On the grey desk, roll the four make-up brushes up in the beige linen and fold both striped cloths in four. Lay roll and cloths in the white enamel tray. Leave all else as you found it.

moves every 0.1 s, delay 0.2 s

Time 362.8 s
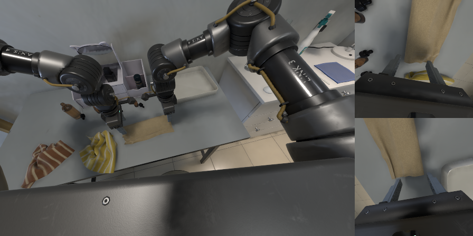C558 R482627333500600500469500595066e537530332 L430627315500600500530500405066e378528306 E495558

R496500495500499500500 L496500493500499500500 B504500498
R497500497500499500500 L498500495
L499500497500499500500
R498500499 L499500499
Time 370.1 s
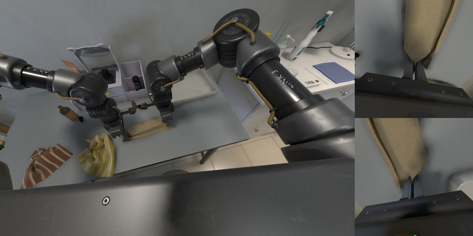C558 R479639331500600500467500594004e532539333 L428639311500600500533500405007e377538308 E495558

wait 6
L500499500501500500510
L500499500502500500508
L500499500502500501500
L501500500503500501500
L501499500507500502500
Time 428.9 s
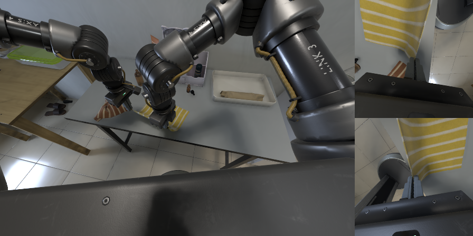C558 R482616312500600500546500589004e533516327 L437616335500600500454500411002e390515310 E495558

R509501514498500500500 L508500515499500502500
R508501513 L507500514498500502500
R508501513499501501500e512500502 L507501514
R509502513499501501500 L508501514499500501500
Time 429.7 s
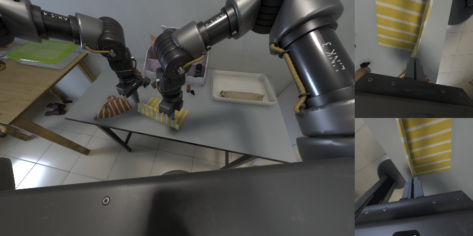C558 R488616323497600496546505589004e544516330 L444616346498600496454495411002e403517315 E495558

R508507513498500501500 L506506513499500501500
R508506513 L507505513498500501500
R508507513499500501500 L507506512
R508508512 L507507513499500501500
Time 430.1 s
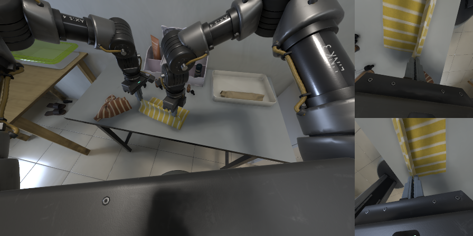C558 R491618328497600493545508589004e548519332 L447618352497600493454493411002e409519318 E495558

R507510512498500500500 L506508513
R507510513 L506509513499501501500
R508511513 L507510513
R508511512499501500500 L507510512499500501500e516516506
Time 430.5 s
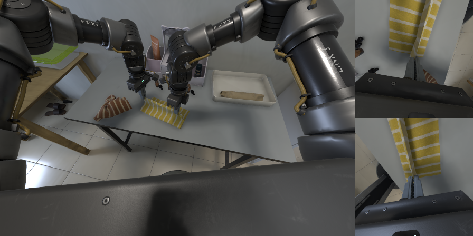C558 R494620333495600491545510589004e551521333 L449621357496600491455490411002e416523320 E495558

R507512511499501501500 L506509511
R506511510499500501500 L505510510
R506511509 L504509509500500501500
R505510508 L504509508
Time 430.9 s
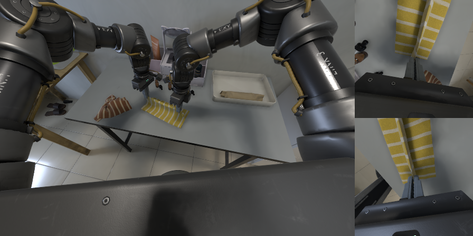C558 R497625338495599489546512588004e553525334 L452625362495599489455488412002e422529323 E495558

R505510507499500500500 L504508507499500501500
R504510507e499505501 L503509507
R504510506 L503508507
R504510506 L503508506
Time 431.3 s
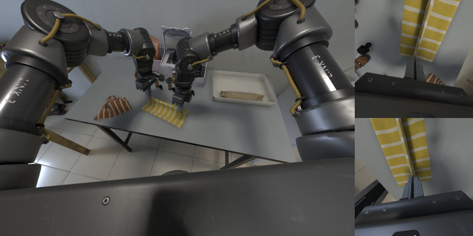C558 R499628342494599489545513588004e555528335 L454629365494599489455487412002e428533324 E495558

R503510505 L502508505e509512501
R502509504 L501508504e506513501
R502506502499500500500 L501505502e505509500
Le502504500
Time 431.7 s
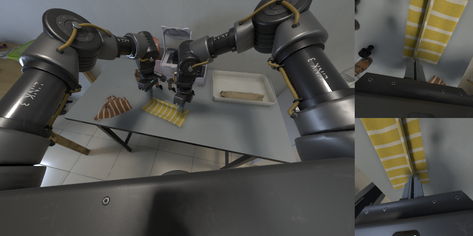C558 R500632344494599488545513588004e555530335 L455632368494599488455487412002e433537324 E495558

hold
L499499500500500500500
hold
hold
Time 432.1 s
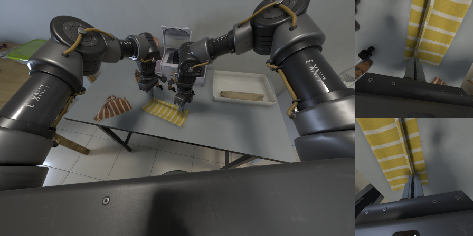C558 R500634345494599487545514588004e555531336 L455634368494599488455487412002e433540324 E495558

hold
R501503501 L500503500
R501506503 L500506501
R502508504 L499508501
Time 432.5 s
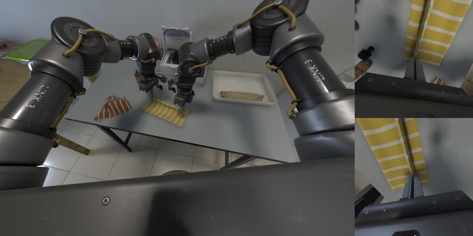C558 R500634345494599487545514588004e555531336 L455634368494599488455487412002e433540324 E495558

R502507504 L499507502
R502505503 L500505501
R501503502501500500510 L501502501500500501510
R501502502501500500505 L500501501500500501506
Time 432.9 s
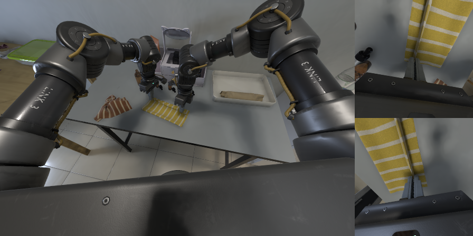C558 R501637346494599487545514588004e554534336 L455637369494599488455487412002e434542325 E495558

R501501501500500500511 L501501501500500500509
R501500501
R501500501
L500499500
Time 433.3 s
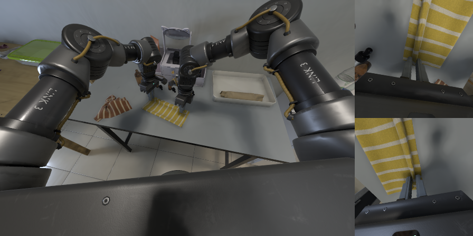C558 R501637347494599488545514588014e554534336 L455637369493599488455486412015e436543325 E495558

R500500500500500500508 L500499501500500500508
R500500500
R500500500500500500507 L501500500500500500507
L501500500
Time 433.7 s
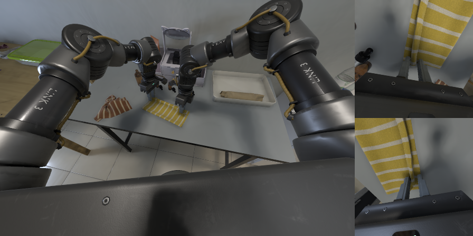C558 R501637347494599487545514588023e554534336 L456637369494599488455486412023e436544325 E495558

hold
hold
hold
R503500501502500499500 L501500503501500499500
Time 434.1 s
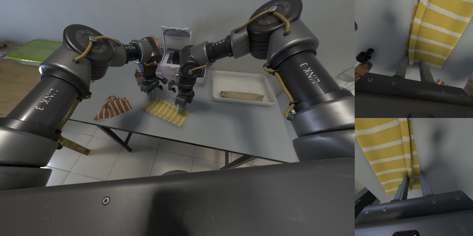C558 R501638347494599487545514588030e554534336 L456637369494599488455486412030e436544325 E495558

R505500503503500498500 L502500506503500499500
R507501504504500498500 L503500507504500498500
R507501504504500498496 L504500506504500498496
R507501503503500498500 L504500506504500498500
R507500503503500498500 L504500506504500498500
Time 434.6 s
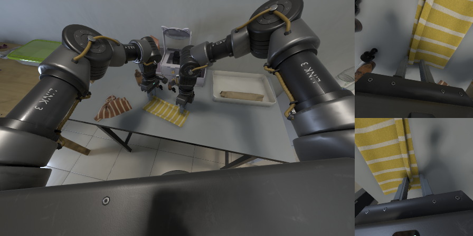C558 R503638348496599491545510589030e555534336 L457637371495599491455490411030e435544325 E495558

R507500503503500499500 L503500506
R507500503503500499500 L503500506502500499500
R508500503 L503500505
R508500502501500499500 L503500505502500499500
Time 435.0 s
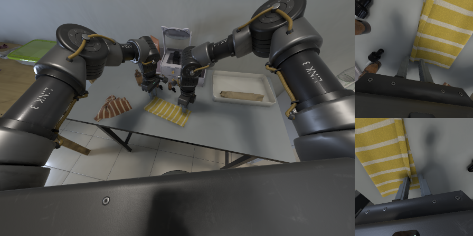C558 R506638350498600495546505589026e556533336 L458637374498600496455495411026e434544325 E495558

R508500502502500499500 L503500505
R507500502502500499496 L503500505502500499496
R508500503502500499500 L503500505502500499500
R508500503 L503500505
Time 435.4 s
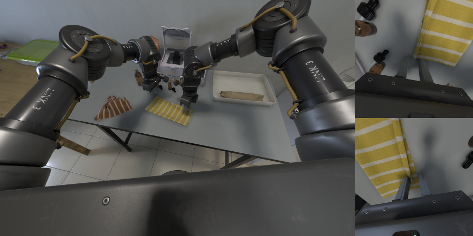C558 R509638351499600498546502589026e558532336 L459638376499600498454498411026e434544325 E495558

R505500502 L501500504501500499500
hold
hold
hold
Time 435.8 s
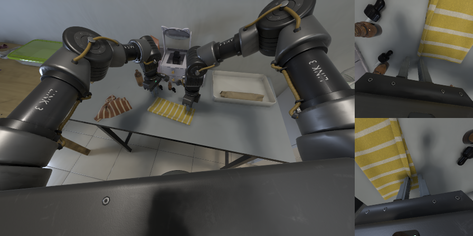C558 R512638352500600500546500589022e559532336 L460638378500600500454500411022e435545325 E495558

hold
hold
R500497500 L502494497500500500506
R500495500e499492498 L504489495500500500512
R500493500e499492498 L506488493
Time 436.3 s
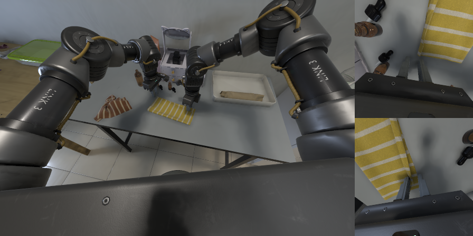C558 R512638352500600500546500589022e559532336 L460638378500600500454500411022e435545325 E495558

R500493499 L508492490500500500512
R500494499 L511495487
R500496499 L514499483500500500504
R499496499 L517500479
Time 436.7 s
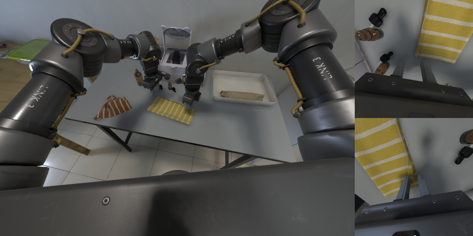C558 R512635352500600500546500589022e559529335 L462633376500600500454501411037e433540325 E495558

R499495499 L520501476500500500503
R499496498 L521501474
R499497498 L521502475499500500504
R500498498 L517502480
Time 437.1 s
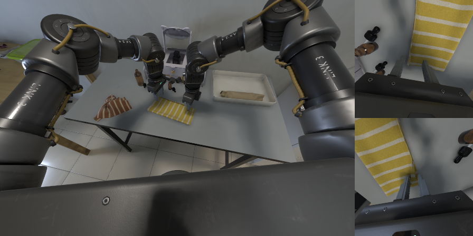C558 R512633351500600500546500589022e560528335 L469633367500600501454501411044e431539324 E495558

L513502486e505499500
R500499499 L508503492e504499500
L505504496
L503506498
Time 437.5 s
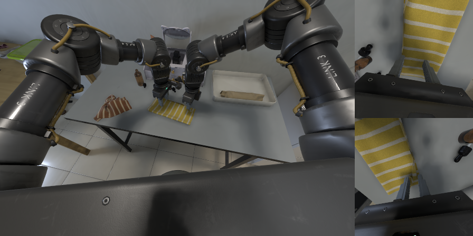C558 R511633351500600500546500589022e560527335 L476634359500600500454500411048e432539324 E495558

L502507499
L501509500
R500500500 L501510500
hold
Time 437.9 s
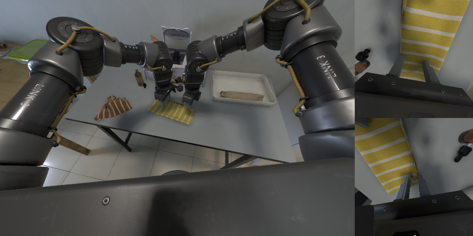C558 R511633351500600500546500589022e560527335 L478636358500600500454500411048e433540325 E495558

L500503499
hold
hold
hold
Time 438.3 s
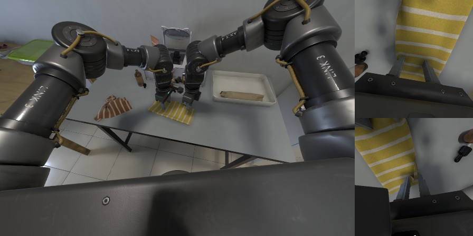C558 R511633351500600500546500589022e560527335 L478639358500600500454500411048e434542325 E495558

hold
R498500499503500498509
R496500499506500497517
R495499498507500497500
R496499499506500497510
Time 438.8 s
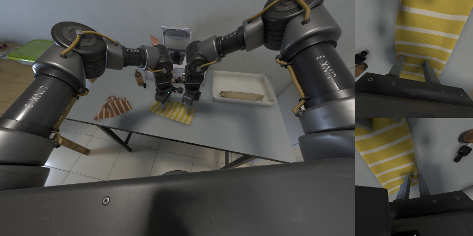C558 R511633351501600501546499589024e559527335 L478639358500600500454500411048e433542325 E495558

R497500499506500497500
R498501499506500497500
R498500499504500498500e487493497
R499500500e485487495
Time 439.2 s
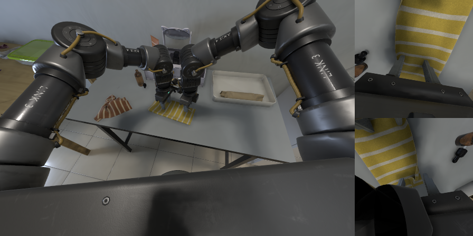C558 R509633350505599510545489588048e554526335 L478639358500600500454501411048e434542325 E495558

R500500500501500499508e486485494
R500500500502500498500
R500500501504500498500
R500501501504500498500
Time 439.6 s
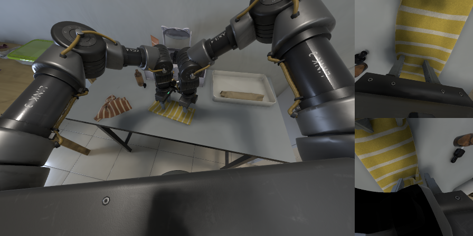C558 R509633350507599514545484588056e549522333 L478639358500600500454501411048e434542325 E495558

R500504500
R500506500
R500508500
R500507500e498504501
